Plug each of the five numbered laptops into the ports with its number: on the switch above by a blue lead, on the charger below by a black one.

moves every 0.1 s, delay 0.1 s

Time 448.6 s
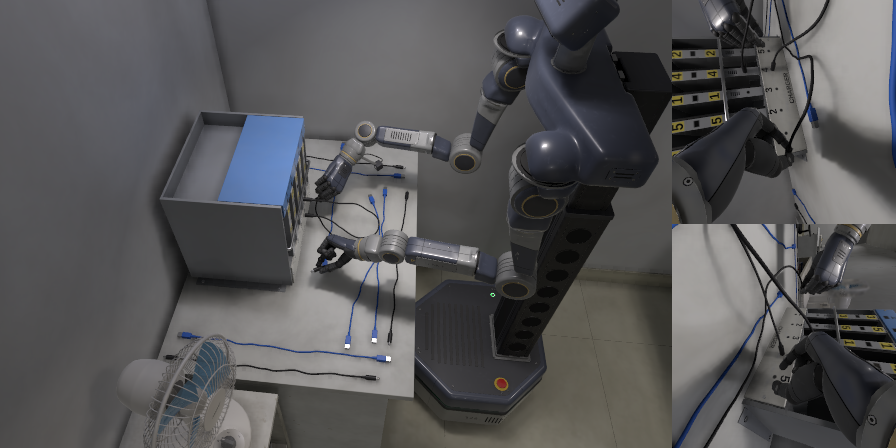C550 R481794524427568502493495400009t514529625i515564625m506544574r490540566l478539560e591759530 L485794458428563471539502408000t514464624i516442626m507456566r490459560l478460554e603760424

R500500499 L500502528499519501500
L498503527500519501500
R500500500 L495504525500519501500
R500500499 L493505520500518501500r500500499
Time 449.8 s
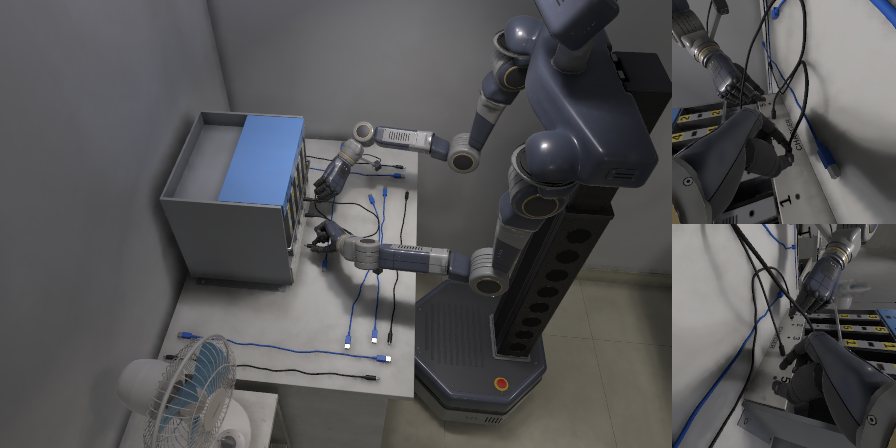C550 R480794524428569501494495400009t514529625i515564625m506544574r490540566l478539560e590758530 L479799479421560511488502401000t514464624i516442626m507456567r490459559l478460554e588760427

hold
hold
L496499500500500501500t501492498i501508498
L492498500500500502500m500500499r500499499l500499499
L494498500
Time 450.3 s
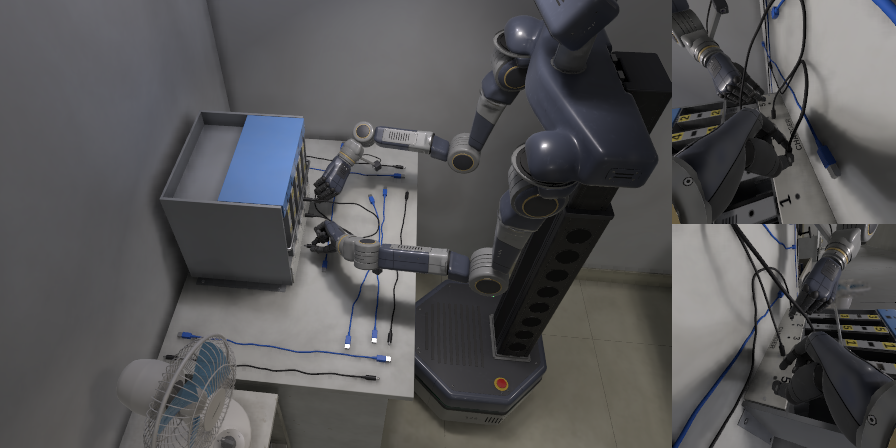C550 R480794524428569501494495400009t514529625i515564625m506544574r490540566l478539560e590758530 L478799479421560511488502401000t514464624i516442626m507456567r490459559l478460554e587760427

Lt501491498m500499498
Lr500499499
hold
hold
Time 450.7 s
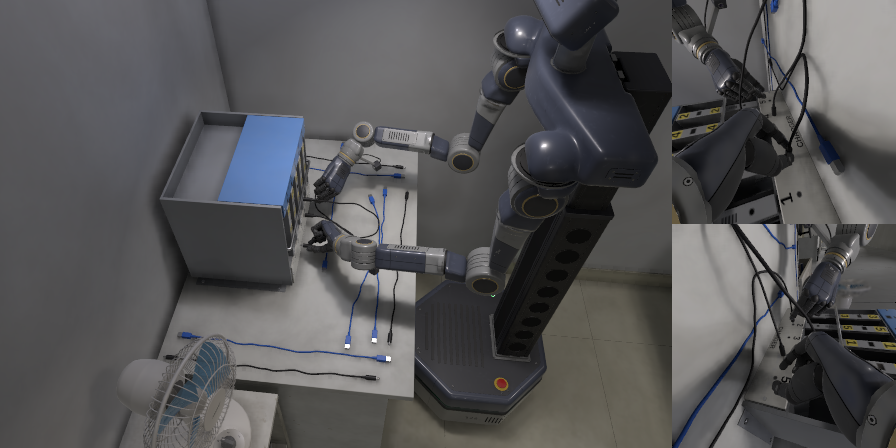C550 R480794524428569501493495400009t514529625i515564625m506544574r490540566l478539560e590758530 L477798479420559511488502401000t514464624i516442626m507455565r490458558l478459553e586760427

L500499501
hold
L499499501
L498499501
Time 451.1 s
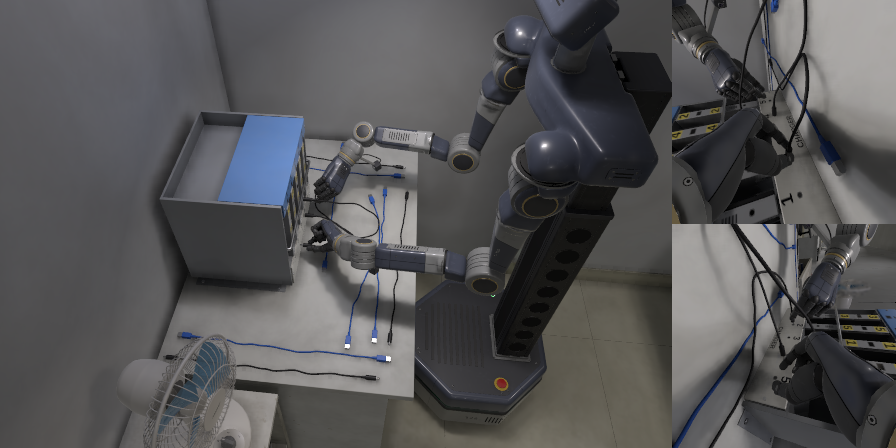C550 R480794524428569501493495400009t514529625i515564625m506544574r490540566l478539560e590758530 L476798479420559511488502401000t514464625i516442626m507455565r490457558l478459553e585760427

L497499500
L497499500
L497499500
L497499500t501491497i501509497r500500499l501500499
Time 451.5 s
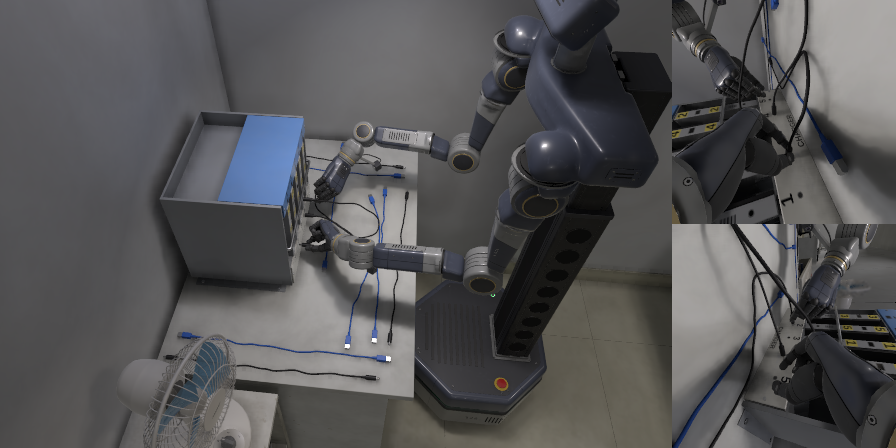C550 R480794524428569501494495400009t514529625i515564625m506544574r490540566l478539560e590758530 L475798479420559511488502401000t515464625i516442626m507455565r490457558l478459553e584760428

L496499499500501501500t501489496i502511496m500500499
L496499499500503501500t501488496i502513496
L495499498500503500500t500486495i502514495r500500499
L495498499500502500500t500485494i503515494m500500499l500499499
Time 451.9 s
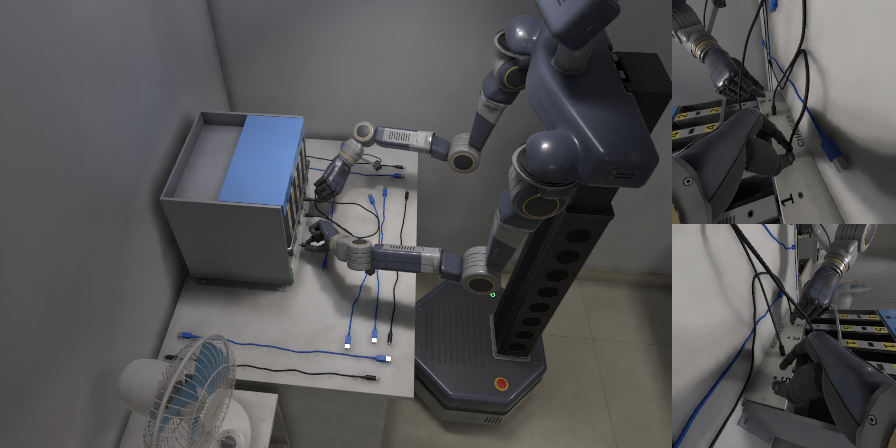C550 R481794524428569501494495400009t514529625i515564625m506544574r490540566l478539560e590758530 L475798479420559513485502401000t516464624i516442626m507455564r490457557l479459552e583760428

L496498499t500483494i503517494
hold
Lt499484494
L497499499501500501500i503518493
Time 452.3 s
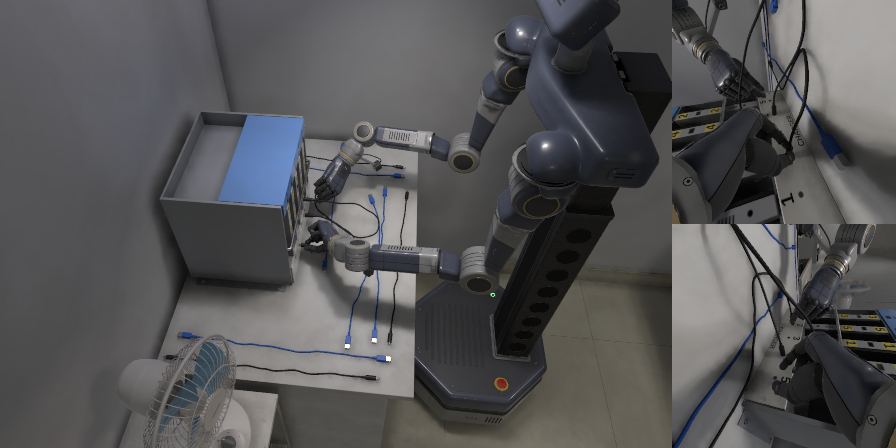C550 R481794524428569501494495400009t514529625i515564625m506544574r490540566l478539560e590758530 L474798479421559514484502401000t517463624i516442626m507455563r490457556l478458551e582759428

hold
hold
hold
L500499500
